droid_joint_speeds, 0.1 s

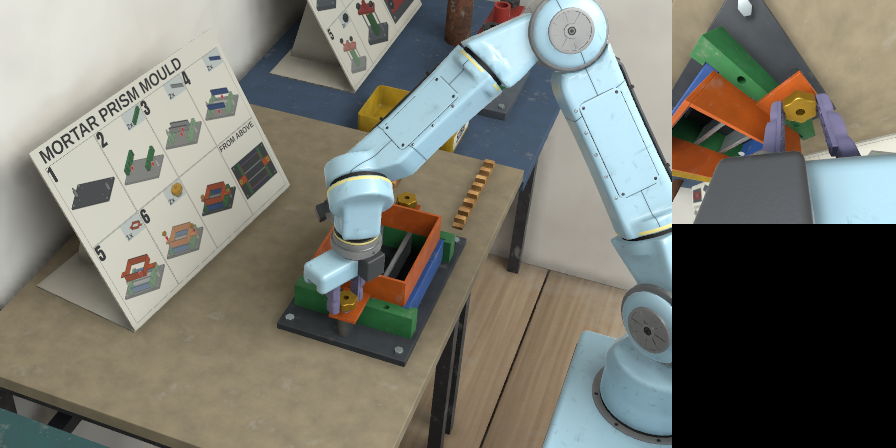R joints 29 34 57 115 -53 59 -121, 489 94 879, 1 0 -100, 45 89 0, 32. Torso joints 414. Camera 102 1130 1893, 29 -72 -63, -92 -39 2

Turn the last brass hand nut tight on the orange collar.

[-0.25, -0.20, -0.38, 0.03, 0.44, -0.20, 1.73, 0.72, 0.000]
